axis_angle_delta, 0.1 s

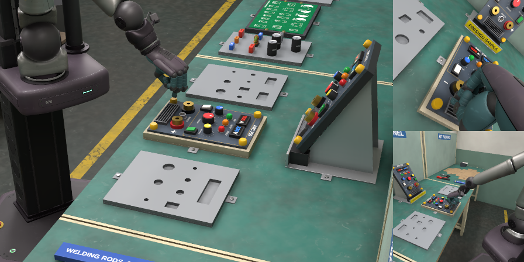R 432 214 66, 0 0 -100, 80 60 0, 0, tips 21 44 80, 18 47 124, 6 44 74, -10 40 66, -22 39 59. Base. Camera 1744 -600 870, -71 48 -51, 56 83 0

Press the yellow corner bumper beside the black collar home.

position: -1.8 0.6 -1.0; rotation: 0.37 0.55 0.75 0.1; thumb: -0.1 0.0 0.0; index: 0.0 0.0 0.0; middle: 0.0 0.0 0.0; ring: 0.0 -0.1 0.0; little: 0.0 0.0 0.0
base: 0.0 0.0 0.0
